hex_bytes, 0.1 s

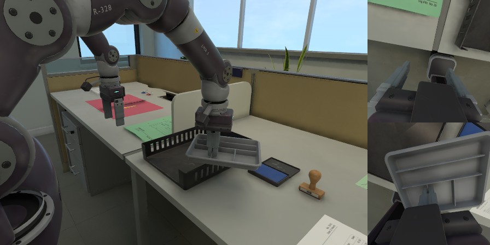R 83 304 593, 2 100 8, 96 0 -26, 4. L -257 282 805, 0 100 0, 63 0 -78, 94. Camera 1178, 0 35 94, 100 0 0

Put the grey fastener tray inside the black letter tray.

85879980881080E724FFF800800800800800800000
